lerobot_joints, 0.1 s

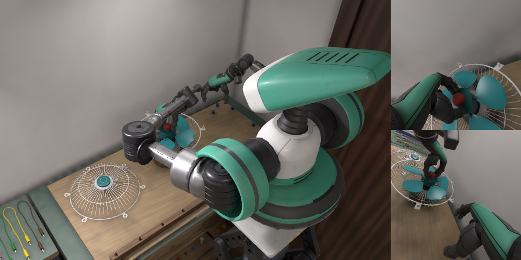R joints 34 45 -24 96 65 -73 -17, 526 -243 233, 0 1 -100, 77 64 1, 76, tips 15 1 124, 24 92 125, 6 92 125, -10 40 66, -21 39 60. L joints 82 16 -96 84 45 -81 95, 544 -1 202, 0 0 -100, -95 -33 0, 36, tips 15 -22 124, 23 -72 126, 6 -72 126, -10 -40 66, -21 -40 59. Torso joints 400. Base. Camera -349 637 1159, 56 -49 -67, -64 -77 4
{"right_j1.pos": 33.9, "right_j2.pos": 45.5, "right_j3.pos": -24.3, "right_j4.pos": 95.8, "right_j5.pos": 65.4, "right_j6.pos": -72.6, "right_j7.pos": -17.1, "right_grip.pos": 79, "right_thumb_x.pos": 14.6, "right_thumb_y.pos": 1.0, "right_thumb_z.pos": 124.3, "right_index_x.pos": 24.2, "right_index_y.pos": 92.4, "right_index_z.pos": 125.3, "right_middle_x.pos": 6.3, "right_middle_y.pos": 92.0, "right_middle_z.pos": 125.3, "right_ring_x.pos": -9.7, "right_ring_y.pos": 40.4, "right_ring_z.pos": 66.1, "right_little_x.pos": -21.4, "right_little_y.pos": 39.2, "right_little_z.pos": 59.6, "left_j1.pos": 81.7, "left_j2.pos": 15.6, "left_j3.pos": -96.5, "left_j4.pos": 83.6, "left_j5.pos": 45.0, "left_j6.pos": -81.0, "left_j7.pos": 94.6, "left_grip.pos": 37, "left_thumb_x.pos": 15.3, "left_thumb_y.pos": -21.7, "left_thumb_z.pos": 124.2, "left_index_x.pos": 23.5, "left_index_y.pos": -72.4, "left_index_z.pos": 125.8, "left_middle_x.pos": 6.5, "left_middle_y.pos": -72.3, "left_middle_z.pos": 125.6, "left_ring_x.pos": -9.7, "left_ring_y.pos": -40.4, "left_ring_z.pos": 65.8, "left_little_x.pos": -21.2, "left_little_y.pos": -39.6, "left_little_z.pos": 58.7, "t1.pos": 399.7, "forward.pos": 0.0, "left.pos": 0.0, "turn_left.pos": 0.0}

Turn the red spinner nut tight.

{"right_j1.pos": 34.0, "right_j2.pos": 45.5, "right_j3.pos": -24.2, "right_j4.pos": 95.9, "right_j5.pos": 65.5, "right_j6.pos": -72.7, "right_j7.pos": -17.1, "right_grip.pos": 80, "right_thumb_x.pos": 14.6, "right_thumb_y.pos": 0.3, "right_thumb_z.pos": 124.3, "right_index_x.pos": 24.2, "right_index_y.pos": 92.6, "right_index_z.pos": 125.2, "right_middle_x.pos": 6.3, "right_middle_y.pos": 92.2, "right_middle_z.pos": 125.3, "right_ring_x.pos": -9.7, "right_ring_y.pos": 40.5, "right_ring_z.pos": 66.2, "right_little_x.pos": -21.1, "right_little_y.pos": 39.2, "right_little_z.pos": 59.1, "left_j1.pos": 80.2, "left_j2.pos": 5.3, "left_j3.pos": -94.1, "left_j4.pos": 70.2, "left_j5.pos": 47.5, "left_j6.pos": -96.1, "left_j7.pos": 112.1, "left_grip.pos": 37, "left_thumb_x.pos": 15.1, "left_thumb_y.pos": -21.3, "left_thumb_z.pos": 124.7, "left_index_x.pos": 23.5, "left_index_y.pos": -72.5, "left_index_z.pos": 125.8, "left_middle_x.pos": 6.5, "left_middle_y.pos": -72.8, "left_middle_z.pos": 125.4, "left_ring_x.pos": -9.8, "left_ring_y.pos": -40.3, "left_ring_z.pos": 65.4, "left_little_x.pos": -21.3, "left_little_y.pos": -38.6, "left_little_z.pos": 59.6, "t1.pos": 398.7, "forward.pos": 0.0, "left.pos": -0.1, "turn_left.pos": 0.0}
